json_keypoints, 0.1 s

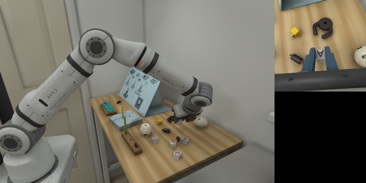R 669 104 56, -7 64 -77, 99 12 1, 19. Camera 408 -517 430, 11 94 -33, 99 -13 -5
{"arm": {"points": [676.8, 27.9, 148.6, 649.4, 102.0, 56.2, 688.1, 106.7, 56.7]}}

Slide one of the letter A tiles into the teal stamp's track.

{"arm": {"points": [649.3, 71.6, 172.3, 613.9, 137.7, 78.1, 632.5, 145.4, 78.6]}}
